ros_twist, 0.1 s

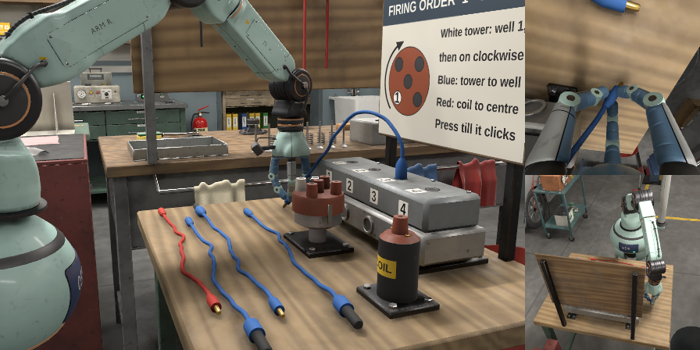R 551 208 36, 0 -1 -100, 33 94 -1, 15, tips 0 -15 146, 14 8 147, -14 8 146. Base. Camera 104 -855 326, 33 92 -21, 94 -34 -1

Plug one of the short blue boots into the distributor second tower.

twist: {linear: {x: -0.001, y: 0.001, z: 0.016}, angular: {x: 0.00, y: 0.00, z: 0.00}}
gripper: {position: 0.000}
thumb: {thumb_x: 0.000, thumb_y: 0.042, thumb_z: -0.018}
index: {index_x: -0.046, index_y: -0.026, index_z: -0.027}
middle: {middle_x: 0.047, middle_y: -0.027, middle_z: -0.022}
cmd_vel: {linear: {x: 0.000, y: 0.000}, angular: {z: 0.00}}
